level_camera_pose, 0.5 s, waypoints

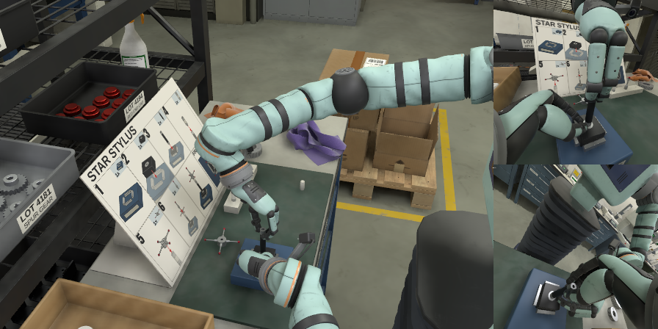R 20 662 683, 0 100 1, 74 0 -67, 7, tips 13 30 105, 20 49 106, 5 50 106. L 16 721 665, 20 67 72, 96 0 -28, 0, tips 15 -32 104, 14 -45 104, 5 -37 60. Base. Camera 1649, -1 59 81, 100 2 0
R505666421500600501574500433007t500500500i500500500m500500500 L504680416520567572596500472000t500500500i500500500m500500500 B500500500

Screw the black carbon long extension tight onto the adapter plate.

R505666421500600501481501402000t502513496i499496498m500492497 L504681416520567571596500473000t498501500i500498501
